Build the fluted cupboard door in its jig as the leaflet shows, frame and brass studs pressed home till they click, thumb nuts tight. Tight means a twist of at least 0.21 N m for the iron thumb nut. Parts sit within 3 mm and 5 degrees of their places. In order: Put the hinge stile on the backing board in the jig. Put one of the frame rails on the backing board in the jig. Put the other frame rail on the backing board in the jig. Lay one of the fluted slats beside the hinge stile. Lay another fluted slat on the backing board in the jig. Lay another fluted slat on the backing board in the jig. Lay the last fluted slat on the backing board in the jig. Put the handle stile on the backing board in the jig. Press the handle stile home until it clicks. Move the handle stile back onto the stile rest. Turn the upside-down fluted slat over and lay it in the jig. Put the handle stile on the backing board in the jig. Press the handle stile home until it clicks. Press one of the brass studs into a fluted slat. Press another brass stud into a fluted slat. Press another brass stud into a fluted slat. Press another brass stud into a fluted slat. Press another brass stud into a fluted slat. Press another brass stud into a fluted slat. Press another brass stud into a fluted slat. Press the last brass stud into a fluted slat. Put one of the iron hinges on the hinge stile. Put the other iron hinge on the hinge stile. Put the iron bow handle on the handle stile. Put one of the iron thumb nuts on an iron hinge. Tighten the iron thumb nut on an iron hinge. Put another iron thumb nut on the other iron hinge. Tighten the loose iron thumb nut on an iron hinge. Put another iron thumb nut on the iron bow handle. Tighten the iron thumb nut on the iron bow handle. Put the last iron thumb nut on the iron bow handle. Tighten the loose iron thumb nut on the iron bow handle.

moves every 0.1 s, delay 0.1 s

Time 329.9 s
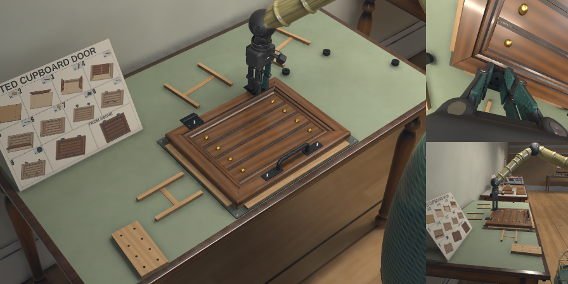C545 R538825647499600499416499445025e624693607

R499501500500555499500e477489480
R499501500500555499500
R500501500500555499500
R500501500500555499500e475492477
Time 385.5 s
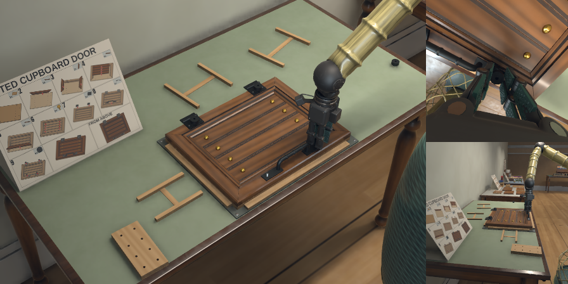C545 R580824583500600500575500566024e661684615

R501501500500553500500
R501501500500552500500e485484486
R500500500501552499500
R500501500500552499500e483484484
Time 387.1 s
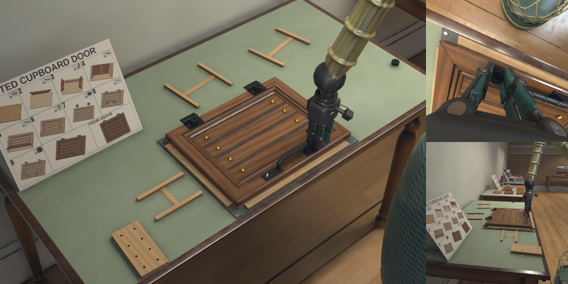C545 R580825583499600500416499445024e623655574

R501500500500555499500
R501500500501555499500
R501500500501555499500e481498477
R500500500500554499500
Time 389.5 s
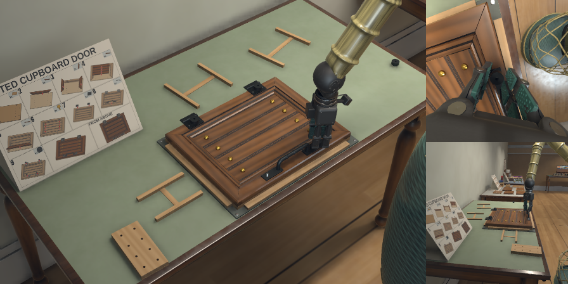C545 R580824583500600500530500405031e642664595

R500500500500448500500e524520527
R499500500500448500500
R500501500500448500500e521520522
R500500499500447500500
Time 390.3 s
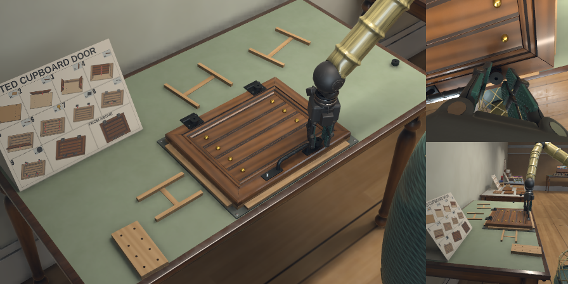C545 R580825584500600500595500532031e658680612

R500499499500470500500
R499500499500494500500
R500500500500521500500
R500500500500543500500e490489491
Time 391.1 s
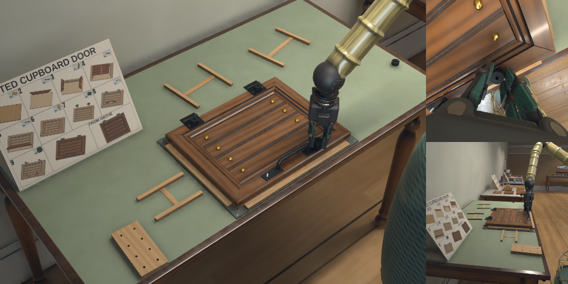C545 R580824583500600500594500466024e653675607

R500501500500555499500
R500501500500555499500e476481477
R500501500501555499500e474480475
R500501500501555499500
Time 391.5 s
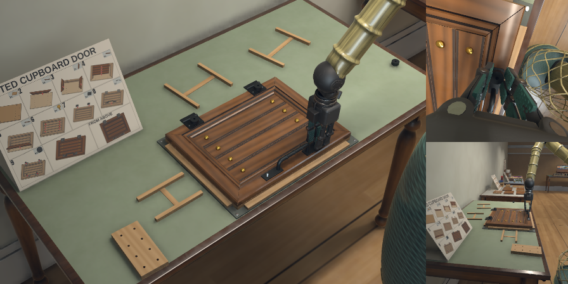C545 R580825583500600500538500408024e644666598

R500501500500555499500
R500501500500555499500e470483467
R500501500501554499500e470485467
R500501500501555499500
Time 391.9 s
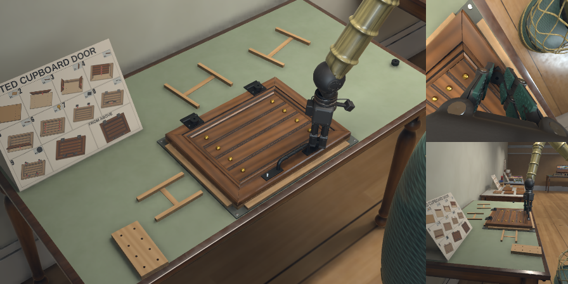C545 R580825583500600500457500410024e632659585

R500501500500555499500
R500501500501555499500
R500501500501555499500
R500501500501555500500
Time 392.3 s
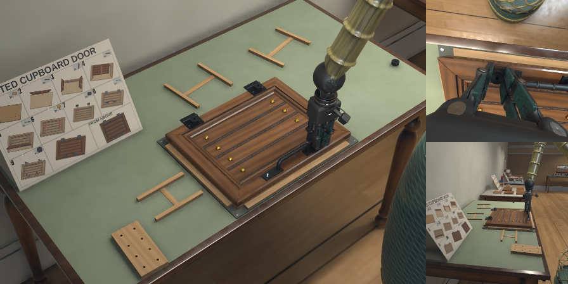C545 R580825583499600500404499471024e621655572

R500501500501555500500e480497477
R500501500500555499500
R500501500500554499500
R500501500501555499500
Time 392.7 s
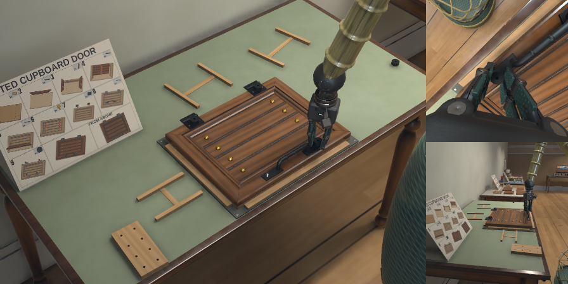C545 R580825583499600500414500552024e614654564

R500501500501555499500
R500501500500555499500
R500501500500555500500
R500501500500553500500
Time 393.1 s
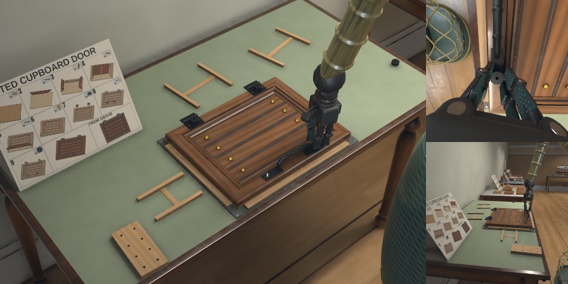C545 R580825583499600500481500598024e607654554

R500501500500536499500e488502485
hold
R500501500500502500500
hold
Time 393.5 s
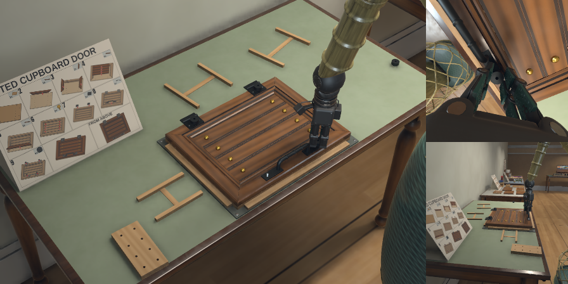C545 R580825583499600500514500599024e604654551

R500501500500500500510
R500500500500499500506
R501499500500497500500
R501499499500480500500
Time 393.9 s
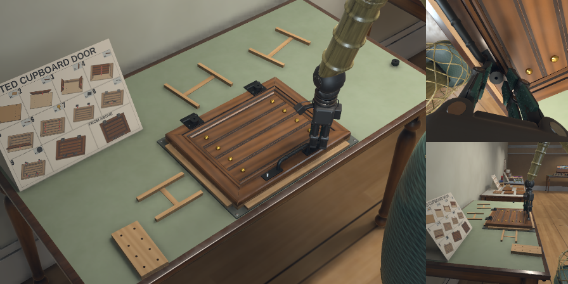C545 R580825583500600500512500599031e604654551

R500500499500458500500
R500500500500447500500
R500500501500445500500
R500500500500446500500e516500521
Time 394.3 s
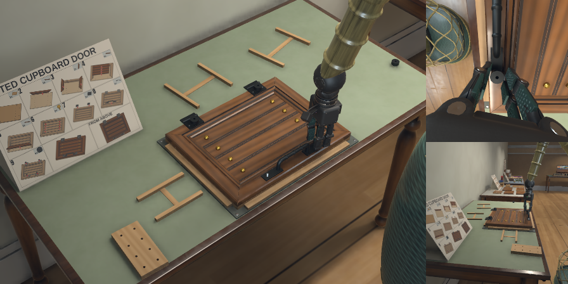C545 R580825583500600500444500583031e610653558

R499500499500446500500
R500500500500446500500
R500500500500446500500e517502521
R500500500500446500500
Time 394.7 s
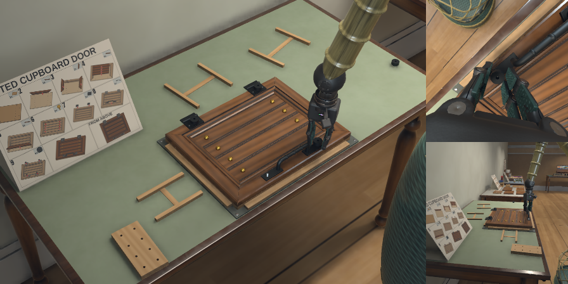C545 R580825583500600500401500514031e617654567

R500500500500446500500
R500500499500446500500e521505526
R500500499500446500500
R500500500500446500500
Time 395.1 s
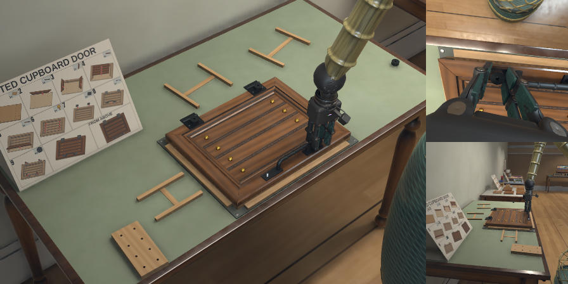C545 R580825583500600500423500436031e626656578

R500500500500446500500
R500500500500445500500e529515534
R500500500500446500500
R500500500500446500500
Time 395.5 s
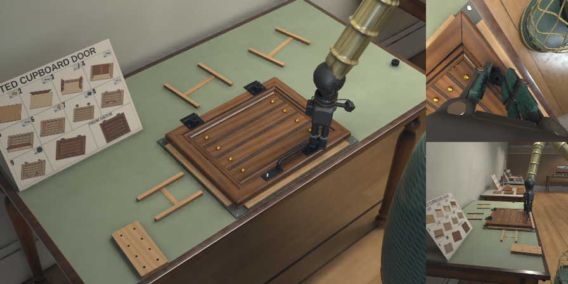C545 R580825583500600500495500400031e638662591

R499500499500445500500e528521531
R499500499500446500500
R500500500500446500500e524521526
R500500500500445500500
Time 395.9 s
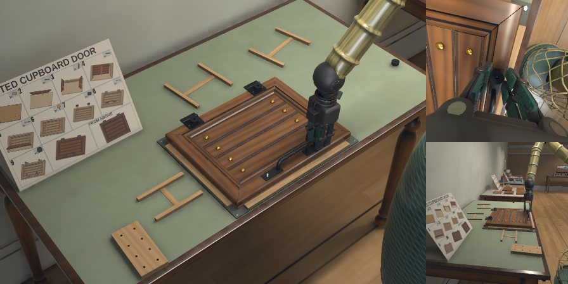C545 R580825583500600500571500429031e649671604

R500500500500445500500e519519520
R500500499500447500500
R500500499500448500484e515517515
R500501499500464500500
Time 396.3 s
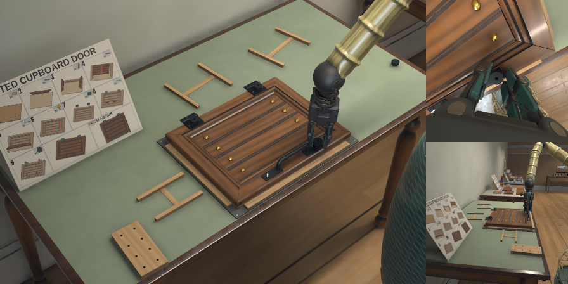C545 R580825583500600500600500503030e657679611

R499500499
R500500499500514500500
R500500499500538500500e490490491
R500501499500549500500
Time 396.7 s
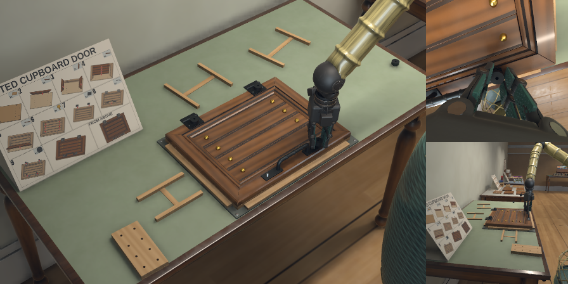C545 R580825583500600500599500489025e656678610

R500501499500553500500
R500501499500554500500e482483482
R500501499500555500500
R500501499500555500500
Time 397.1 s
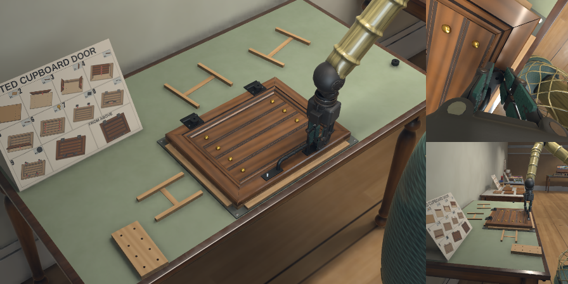C545 R580825583500600500561500421024e648670603

R500501499500555499500e473480473
R500501499500555499500e473482472
R500501499500556499500
R500501499500555499500e470484467
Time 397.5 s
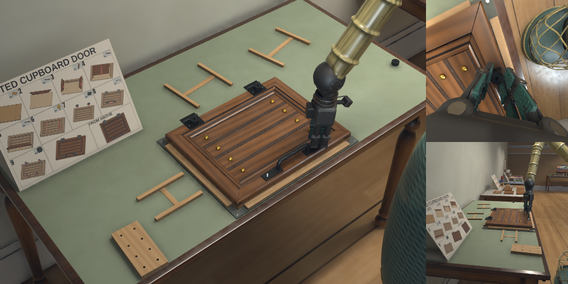C545 R580825583499600500481499402024e637662590

R500501499501555499500e470486467
R500501499501555499500
R500501500500555500500
R500501500500555500500
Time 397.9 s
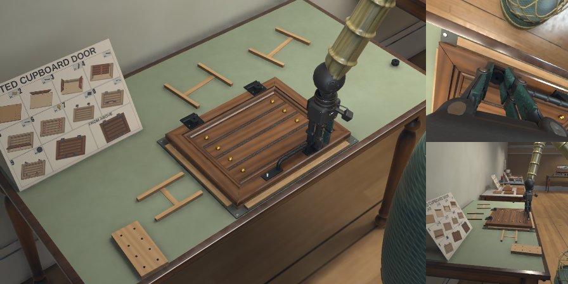C545 R580825583499600500415499448024e626656577

R500501500501555499500
R500501500501555499500
R500501500500555499500e480498477
R500501500500555499500
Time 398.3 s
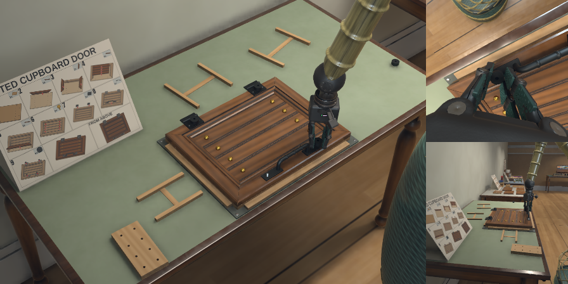C545 R580825583499600500404499528024e616654566

R500501500500555499500e482499479
R500501500500555499500
R500501500500554499500
R500501500500555499500e483501479
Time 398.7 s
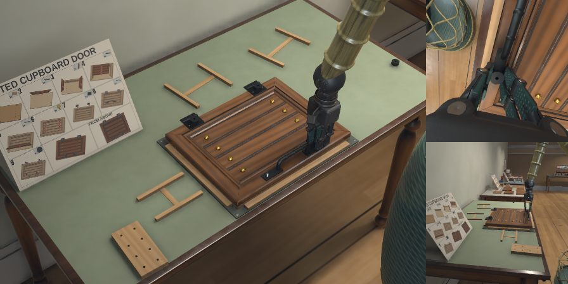C545 R580825583499600500457500590024e609654558

R500501500500554499500
R500501500500553499500
R500501500501551500500e485502483
R500501500501542500500e493501492
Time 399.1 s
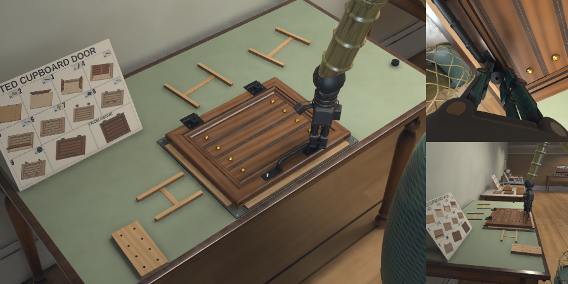C545 R580825583499600500535500594024e603654550

R500501500500524499500
hold
hold
R501500500500499500510
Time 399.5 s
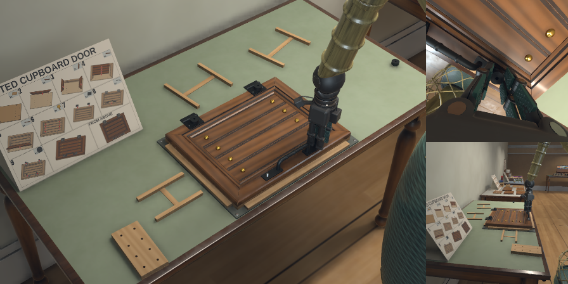C545 R580825583500600500554500584024e602655549

R501500500500495500506
R501499500500475500500
R500499500500456500500e513498517
R500500500500447500500
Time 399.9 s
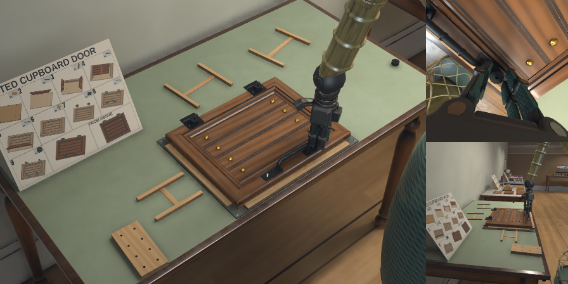C545 R580825583500600500522500598031e606654553

R500500500500445500500e516499521
R500500500500446500500
R500500500500447500500
R500500500500446500500e516501520
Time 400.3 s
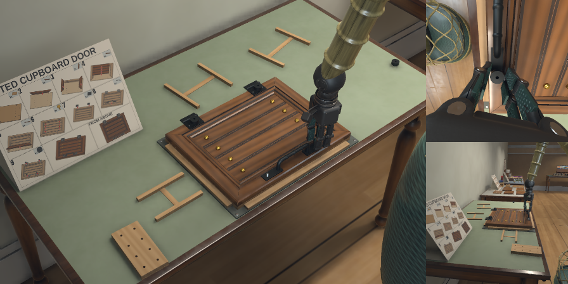C545 R580825583500600500443500582031e612654561

R499500500500446500500
R499500500500446500500
R500500500500446500500e519503523
R500500499500446500500
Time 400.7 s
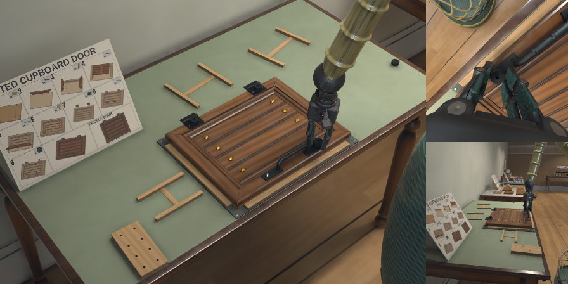C545 R580825583500600500401500513031e620655571

R501500500500446500500
R500500500500447500500e524508529
R500500499500447500500
R500500500500446500500
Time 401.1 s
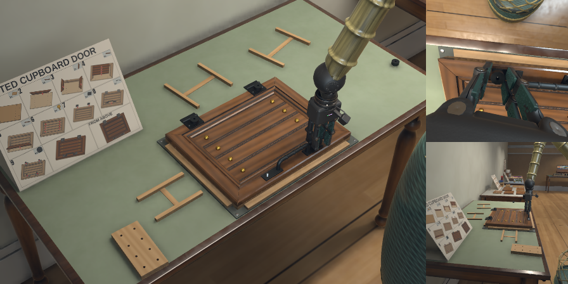C545 R580825583500600500423500436031e630658583

R500500500500447500500e528515533
R499500500500446500500
R500500500500446500500
R500500500500446500500e526521529
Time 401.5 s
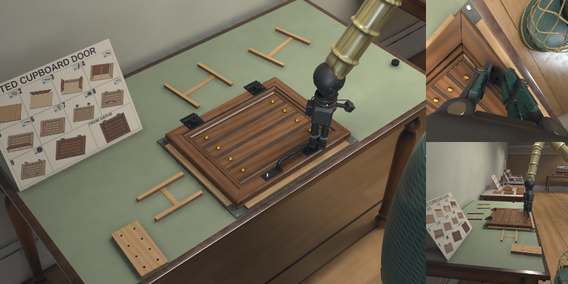C545 R580825584500600500495500400031e642665596

R500500499500446500500
R500500499500446500500e522521524
R500500499500447500500
R500500500500447500500e518519518
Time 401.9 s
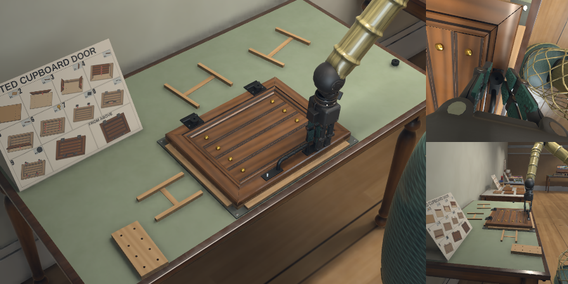C545 R580825583500600500569500428031e652674607

R500500500500448500500
R500500500500449500500e514517514
R500500499500450500484
R499500499500467500500e507511508
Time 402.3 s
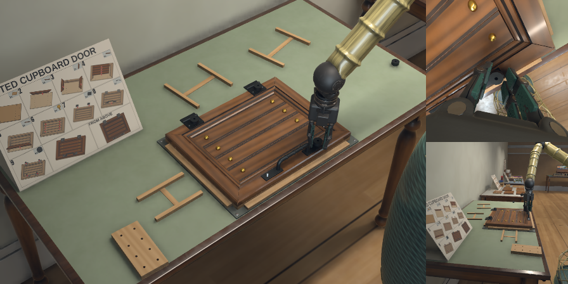C545 R580825583500600500600500498029e658681613

R499500499500489500500
R499501499500516500500
R500501499500539500500e489489491
R499501499500551500500
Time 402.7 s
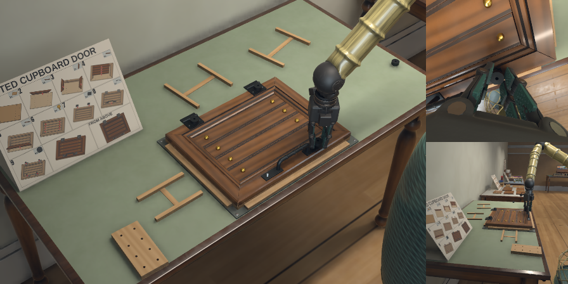C545 R580825583500600500598500481024e657680612

R500501499500553500500e485485486
R499501499500554500500
R499502499500556500500e481483482
R499502499500556500500
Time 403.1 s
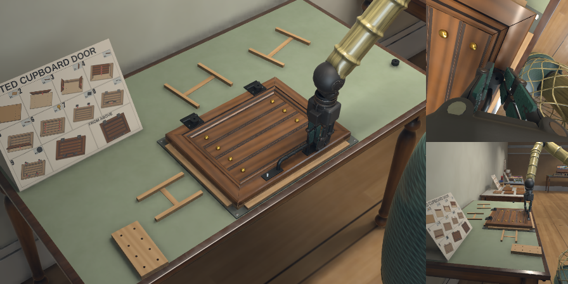C545 R580825583500600500555500416024e651673605

R499502499500556500500e476481476
R499502499500556500500
R499501499500556499500e471481471
R499501499500556499500e470482469
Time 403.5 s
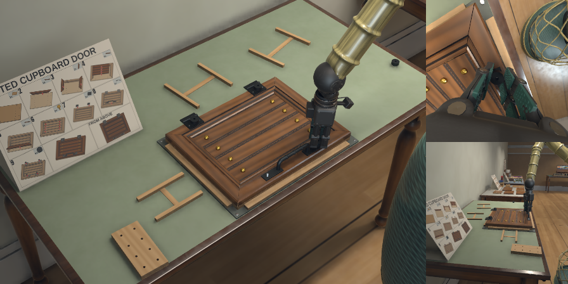C545 R580825583500600500474499403024e640664594

R499501499501556500500e469483467
R499501499501556500500
R499501500500556500500
R500501500500555499500
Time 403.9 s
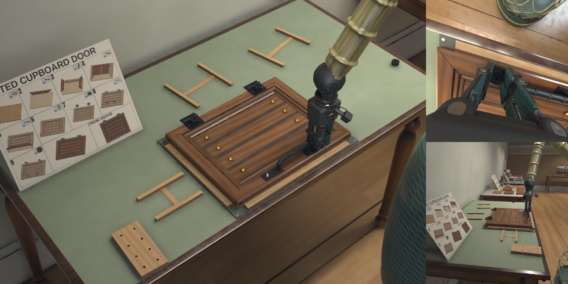C545 R580825583499600500411499454024e628658581

R500501500500556499500
R500501500501556499500
R500501500501556499500e477496473
R500501500501556499500
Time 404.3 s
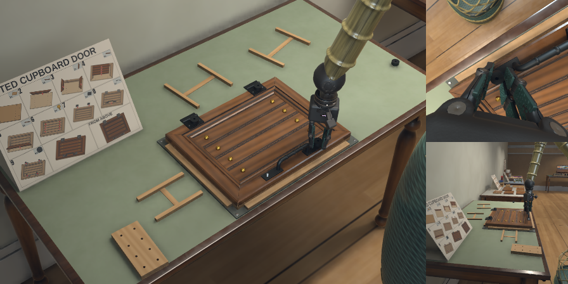C545 R580825583499600500407499536024e619655570

R500501500500555499500
R500501500500555499500
R500501500501555499500e482500479
R500501500501556499500
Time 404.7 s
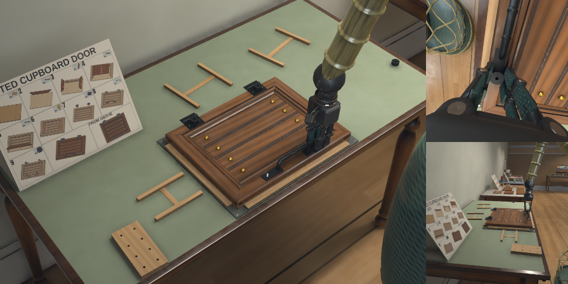C545 R580825583500600500463500593024e611654561

R500501500500556500500
R500501500500556500500
R500501500501555500500
R500501500501541499500
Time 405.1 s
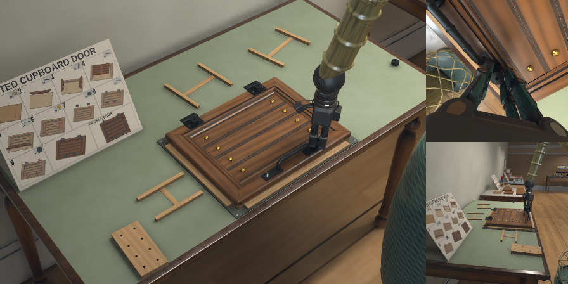C545 R580825583499600500545500589024e604654552

R500501500500518499500
hold
hold
R501500500500500500510
